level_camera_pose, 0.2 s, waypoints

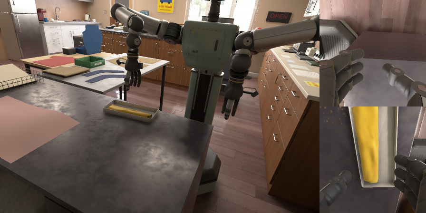R -128 356 961, -2 100 -6, 30 7 95, 71, tips 0 -45 145, 23 43 147, 0 43 146, -23 43 146. L 342 376 744, 2 100 1, -44 2 -90, 30, tips 0 25 145, 23 -23 147, 0 -23 146, -23 -23 147. Base. Camera 527, 3 44 90, 100 -8 0
R468589490498600494530507595071t500500500i500500500m500500500r500500500 L585594436502600501456502410030t500500500i500500500m500500500r500500500 B500500500

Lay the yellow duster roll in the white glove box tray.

done
